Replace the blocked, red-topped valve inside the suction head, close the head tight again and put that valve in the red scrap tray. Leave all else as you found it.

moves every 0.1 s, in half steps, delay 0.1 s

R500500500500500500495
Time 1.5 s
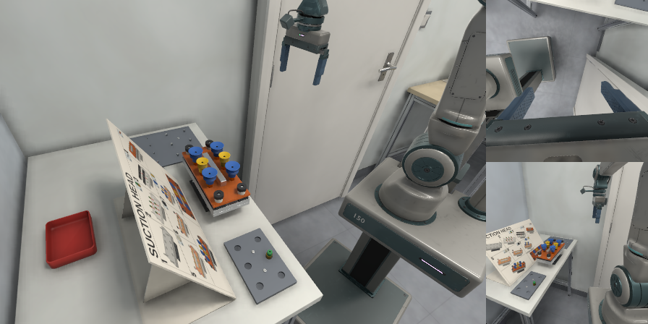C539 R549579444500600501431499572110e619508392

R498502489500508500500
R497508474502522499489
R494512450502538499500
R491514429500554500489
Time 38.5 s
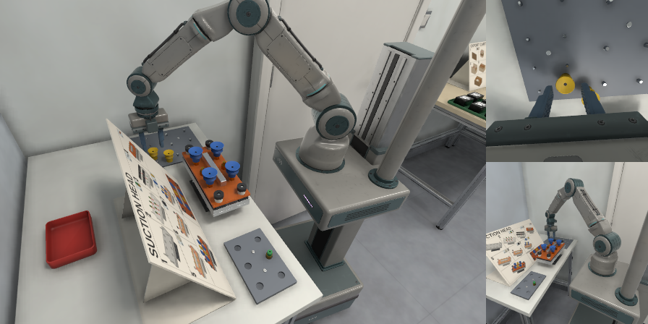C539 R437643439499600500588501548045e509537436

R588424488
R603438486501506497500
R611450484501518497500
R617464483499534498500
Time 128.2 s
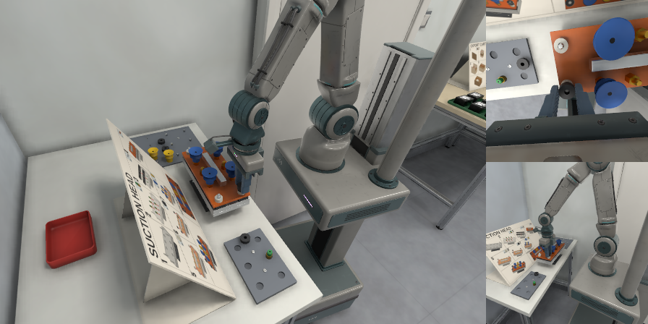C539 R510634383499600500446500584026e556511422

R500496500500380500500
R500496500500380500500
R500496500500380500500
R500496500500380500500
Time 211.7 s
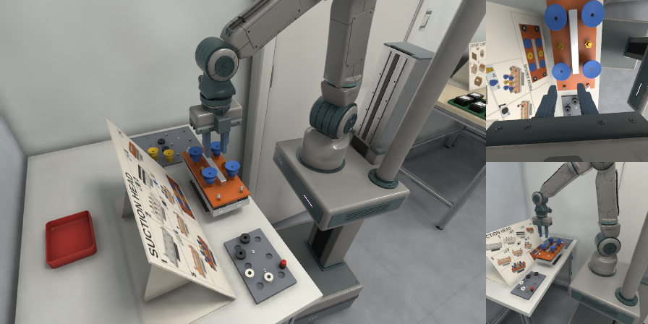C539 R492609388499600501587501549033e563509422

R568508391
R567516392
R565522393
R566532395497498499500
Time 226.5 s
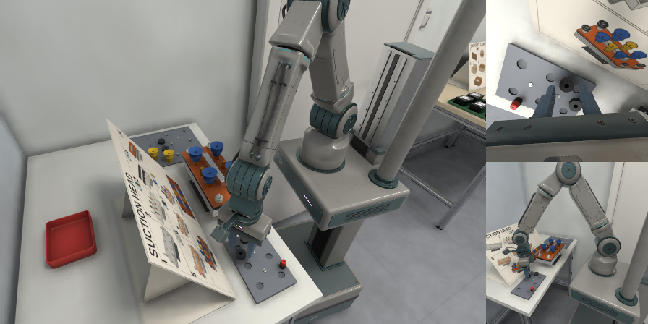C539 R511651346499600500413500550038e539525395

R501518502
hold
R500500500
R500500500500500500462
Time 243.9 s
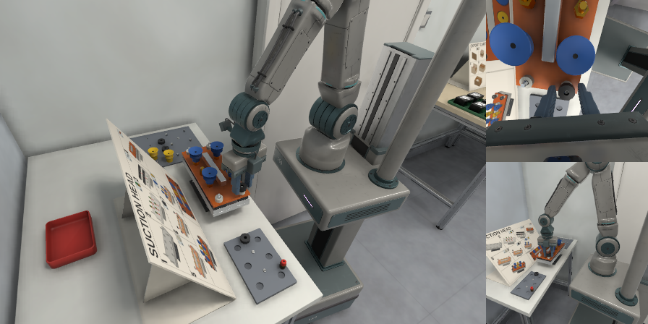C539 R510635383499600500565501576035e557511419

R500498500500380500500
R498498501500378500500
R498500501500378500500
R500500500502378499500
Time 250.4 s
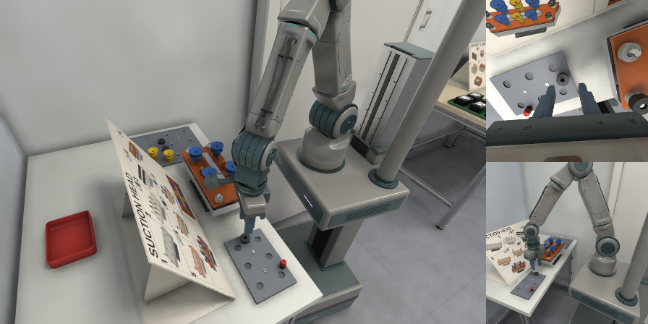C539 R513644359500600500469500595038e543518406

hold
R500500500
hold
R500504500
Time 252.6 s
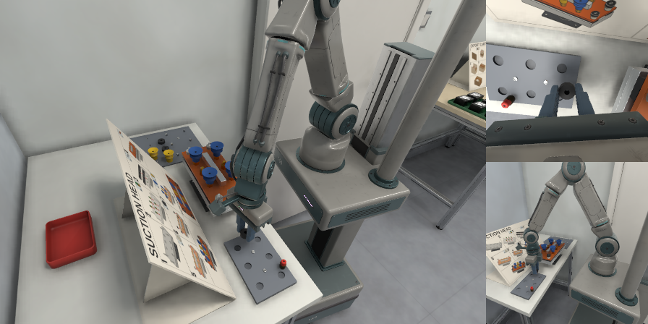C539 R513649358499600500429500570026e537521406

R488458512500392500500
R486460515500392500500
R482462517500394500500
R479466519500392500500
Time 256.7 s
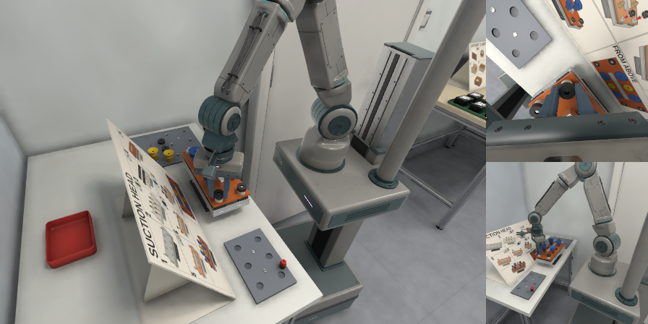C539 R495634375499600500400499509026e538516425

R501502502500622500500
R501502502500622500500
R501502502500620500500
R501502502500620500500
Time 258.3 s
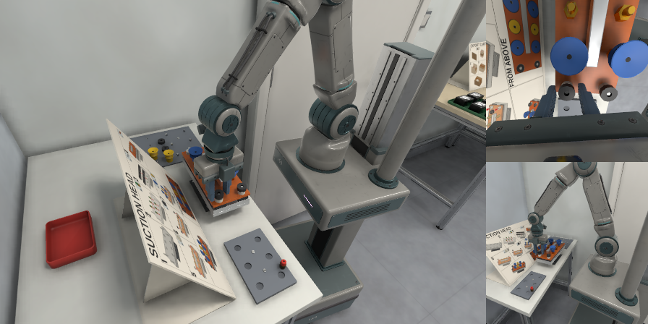C539 R495634375500600500573501568036e546515415

R502500499501378502500
R500500500500378500500
R500500500500378500500
R498500501500380500500
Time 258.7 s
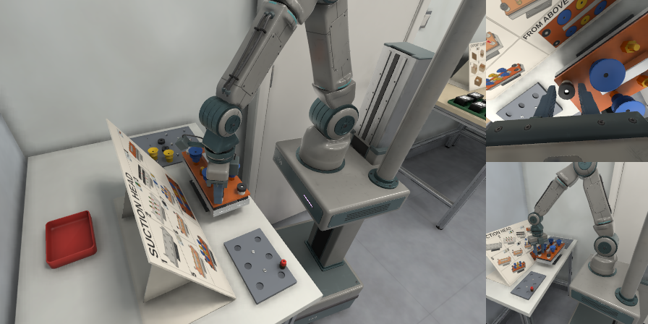C539 R495634375499600500504500600036e543515418

R500500500500380500500
R500500500500378500500
R500500500500378500500e480506525
R501500502500380500500
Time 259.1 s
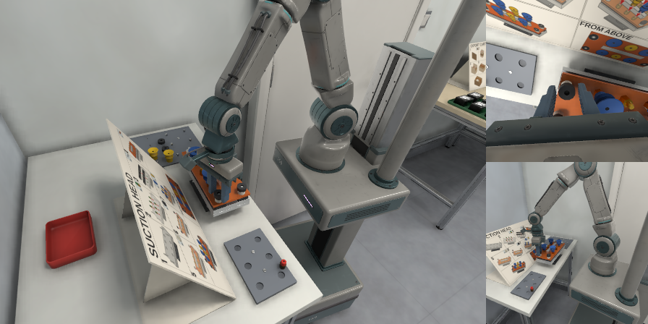C539 R495634375499600500418499558036e540516421

R498500501500380500500
R500500500500378500500
R500500500500378500500
R500500500500380500500
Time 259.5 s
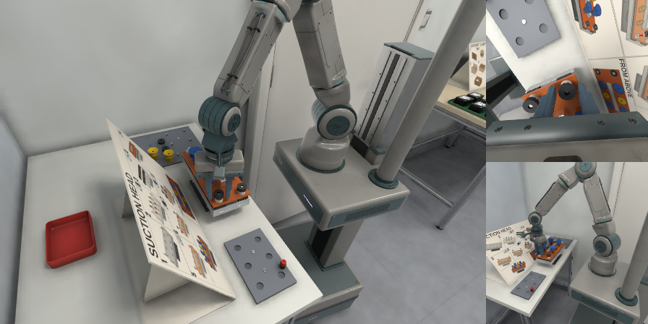C539 R495634375500600500404500474036e536517427

R500500500500380500500
R500500500500378500500
R500500500500378500500e467518538
R498500501500380500500
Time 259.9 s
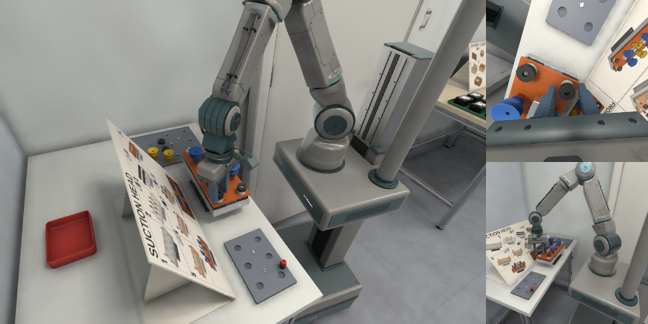C539 R495634375500600501459500409036e531520433

R498500501500380500500
R500500500500380500500
R502500499500396500465
R500500500500476500500
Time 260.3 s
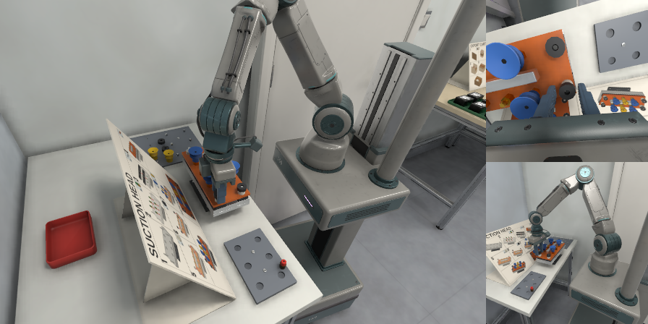C539 R495634375499600501543501410036e523525441

R500500500498566501500
R500500500500614500500
R501502502500624500500
R501502502500624500500
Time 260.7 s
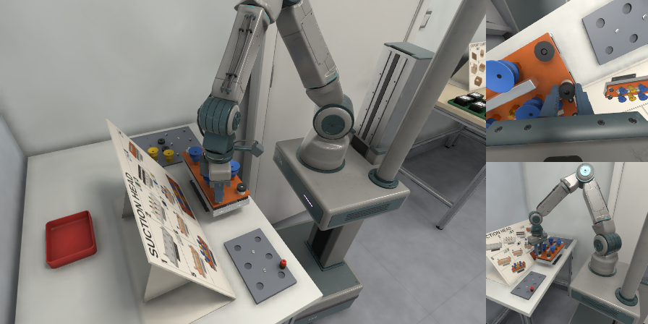C539 R495634375500600500500500400024e525523439

R500502500500622500500
R500502500500620500500
R500502500500620500500
R500502500500622500500e522490474
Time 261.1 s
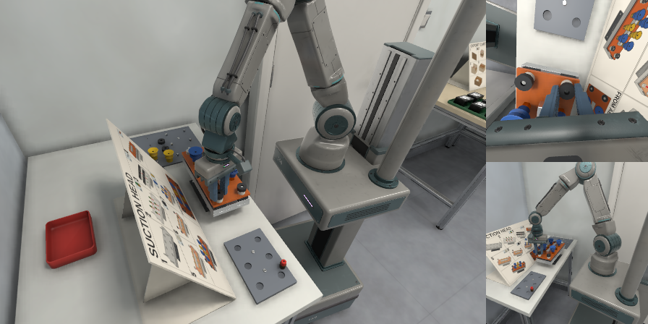C539 R495634375499600500423500436024e533519431

R500502500500622500500
R500502500500622500500
R500502500500622500500
R500502500500620500500
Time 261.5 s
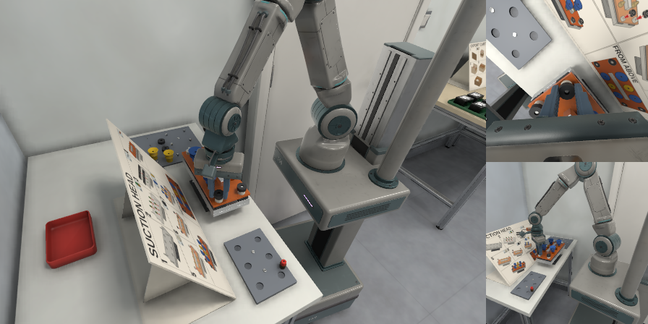C539 R495634375499600500402499520024e537517425

R500502500500620500500
R500502500500622500500
R500502500500622500500
R500502500500622500500
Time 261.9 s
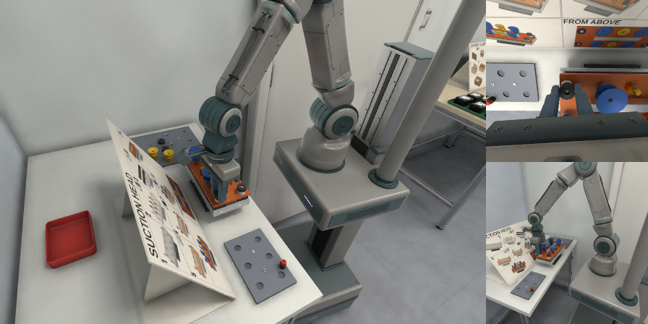C539 R495634375499600500453499588024e541515420

R500502500500620500500e509500488
R500502500500620500500
R500502500500622500500
R500502500500622500500
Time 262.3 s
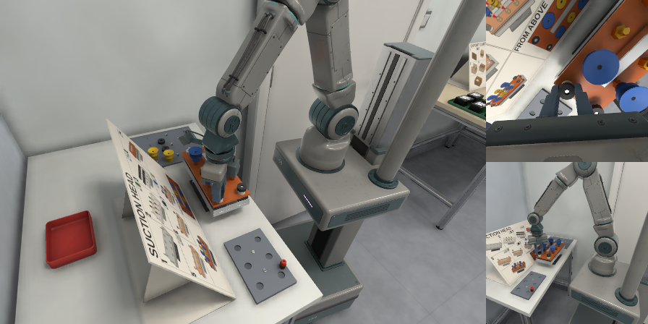C539 R495634375499600500538500592024e544515417

R500502500500622500500
R500502500500622500500
R500502500500612500500
R500502500500572500500
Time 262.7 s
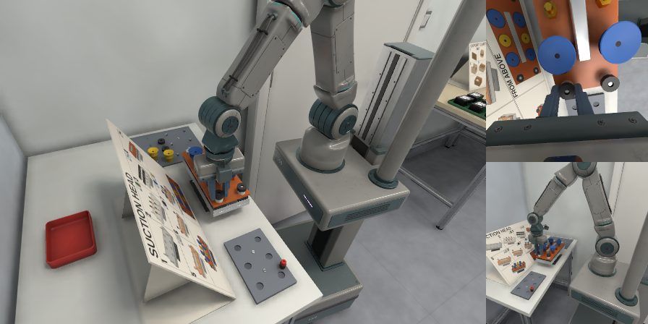C539 R495634375500600500596500529024e546515413

hold
hold
R501500502500500500500
R501500502500492500511
R501500502500450500500
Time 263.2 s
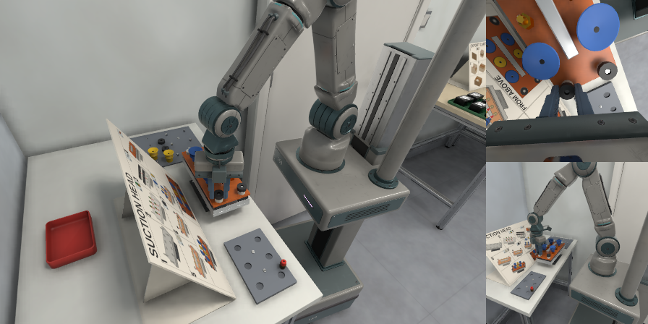C539 R495634375500600500600500508024e547515412

R501500502500406500500
R498500501500384500500
R500500500500378500500
R500500500500378500500
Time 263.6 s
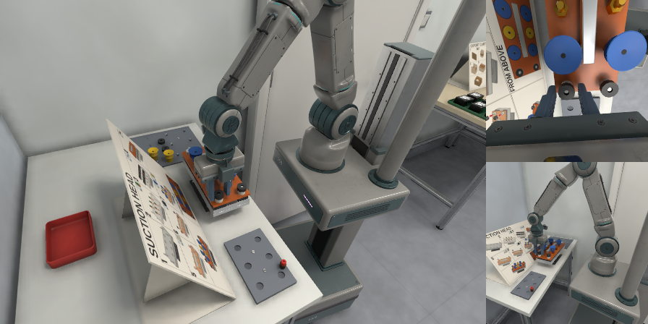C539 R495634375499600500580500559035e546515414

R500500500500378500500e483502522
R500500500500380500500
R498500501500380500500
R500500500500378500500
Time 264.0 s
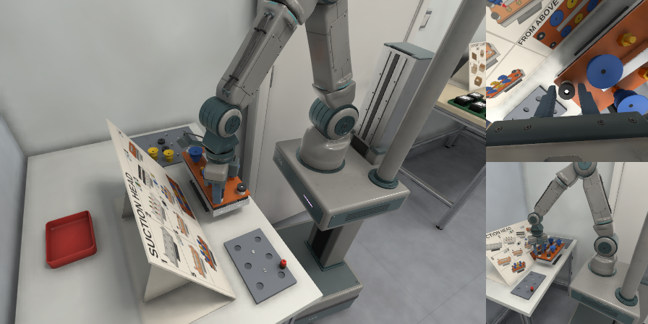C539 R495634375499600500505500600035e543515418

R500500500500378500500
R500500500500380500500
R500500500500380500500
R500500500502378499500
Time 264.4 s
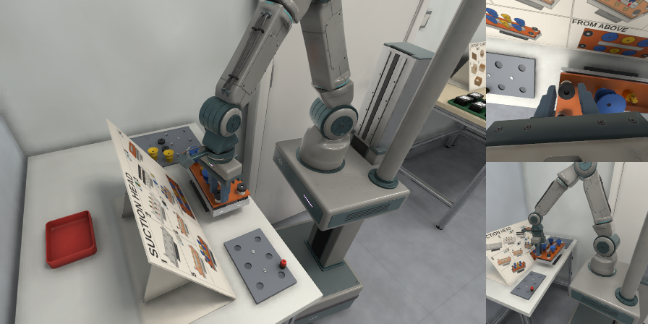C539 R495634375499600500433499575035e540516422

R500500500502378499500
R500500500500380500500
R500500500500380500500e474510531
R500500500500378500500
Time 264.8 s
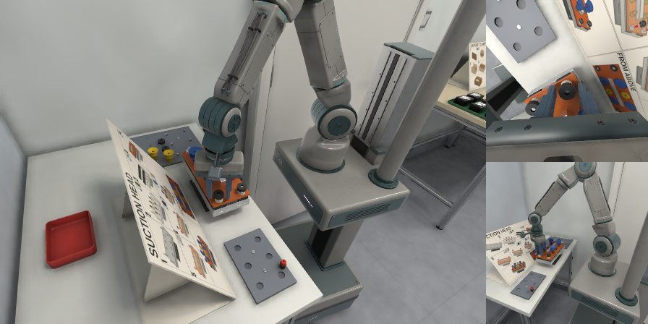C539 R495634375499600500401499485035e537517426

R498500501500378500500
R500500500500380500500
R500500500500380500500
R500500500500380500500
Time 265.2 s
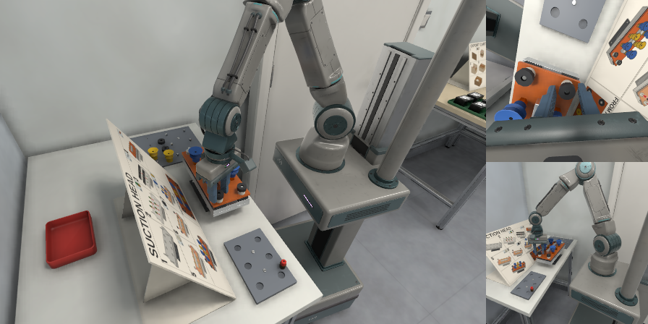C539 R495634375499600500449500414035e531520433

R500500500500378500500
R500500500500378500500
R500500500500396500465
R500502500500478500500
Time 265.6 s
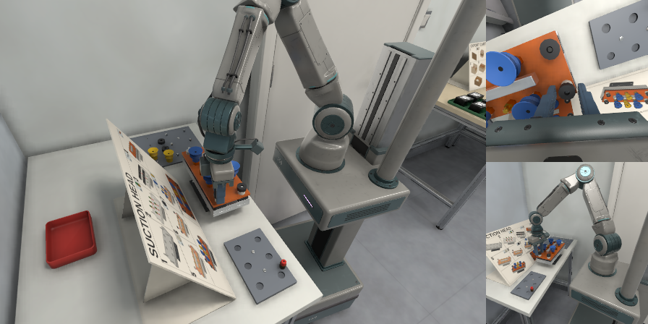C539 R495634375499600501535501406035e524525441

R500502500500566500500
R501502502500614500500
R501502502500624500500
R501502502500624500500
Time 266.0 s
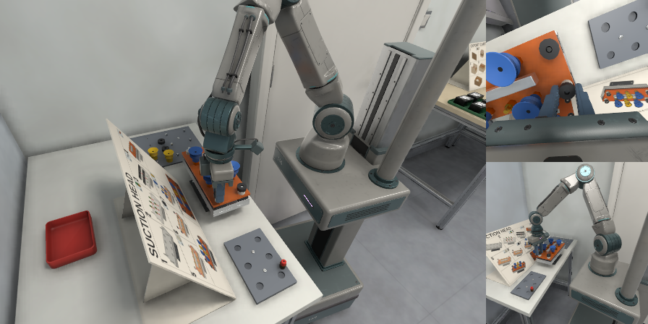C539 R495634375499600500512500401026e526523438

R501502502500622500500
R501502502500622500500
R501502502500622500500e522490474
R500502500500622500500
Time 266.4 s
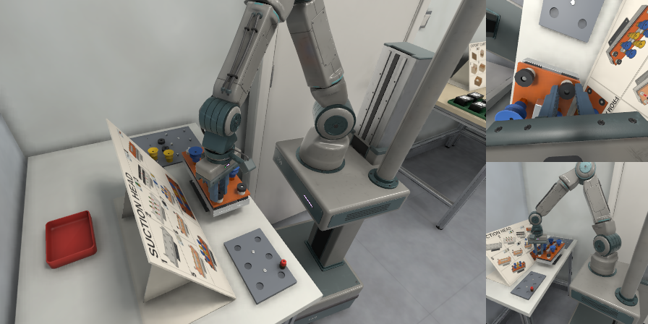C539 R495634375499600501431500428026e533519430

R500502500500622500500
R500502500500622500500
R500502500500622500500
R500502500500622500500
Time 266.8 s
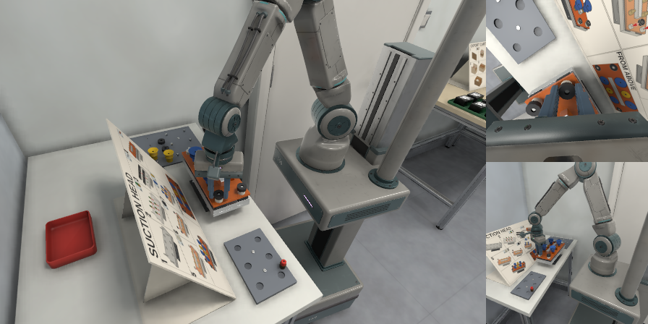C539 R495634375500600500400499508026e537517425

R500502500500622500500
R500502500500622500500
R500502500500622500500
R500502500500620500500
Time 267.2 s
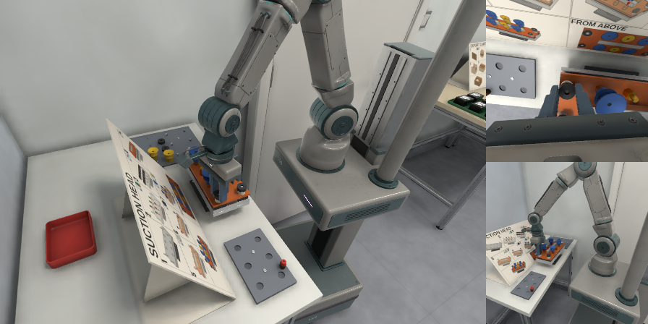C539 R495634375500600500444500583026e541516420

R500502500500620500500
R500502500500622500500
R500502500500622500500e509498488
R500502500500622500500
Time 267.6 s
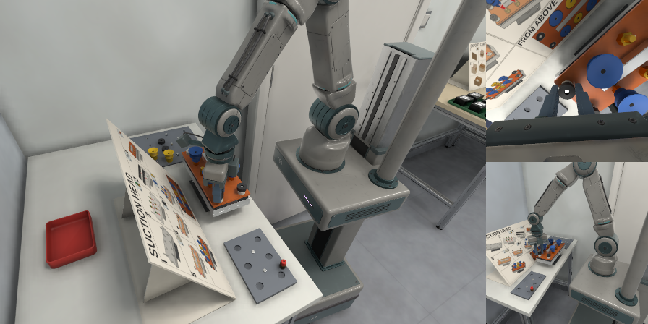C539 R495634375500600500528500596026e544515416

R500502500500622500500
R500502500500620500500
R498502501500612500500
R499502503500572500500
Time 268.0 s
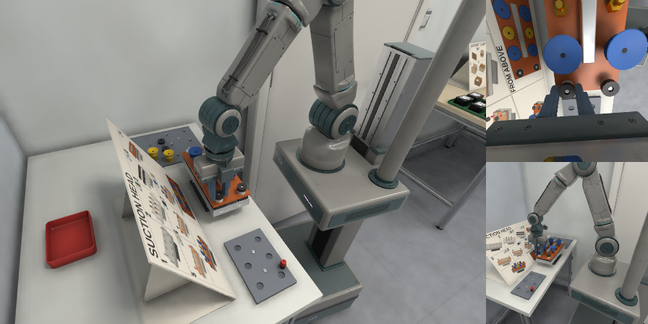C539 R495634375499600500592501539026e546515413

R501502502500528500500
hold
R499502503
R499502503500492500510
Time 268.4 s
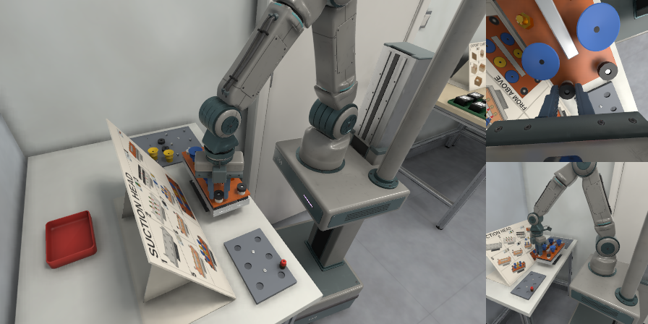C539 R495634375499600500600501508026e547515412

R499502503500450500500
R500500500500406500500
R500500500500384500500
R502500499500378500500
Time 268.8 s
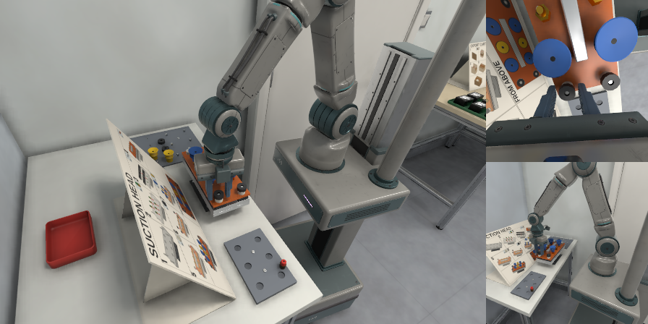C539 R495635375499600500591501541036e546515413

R500500500500378500500
R500500500500378500500
R500500500500378500500e484502521
R500500500500378500500
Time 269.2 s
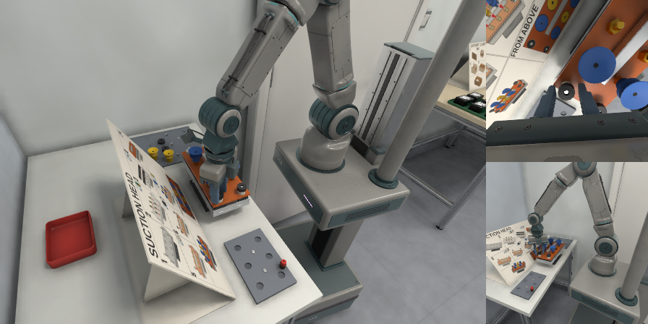C539 R495635375499600500537500593036e544515416

R500500500500380500500
R500500500500380500500
R500500500500378500500
R498500501500378500500
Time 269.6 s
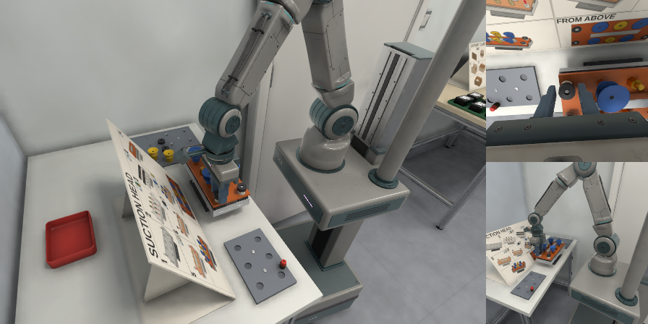C539 R495635375499600500442500582036e541516420

R500500500500380500500
R500500500500380500500e479506528
R500500500500378500500
R498500501500378500500
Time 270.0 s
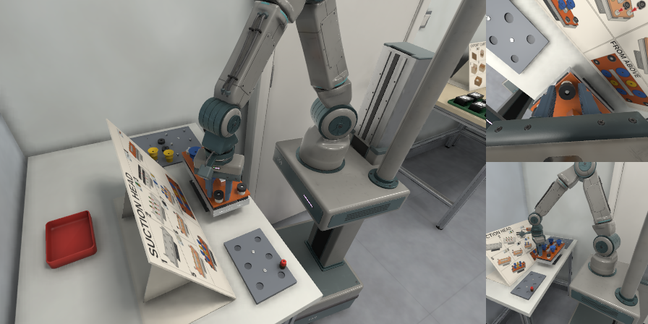C539 R495635375499600500400499507036e537517425

R500500500500380500500
R500500500500380500500
R500500500500380500500
R500500500500378500500
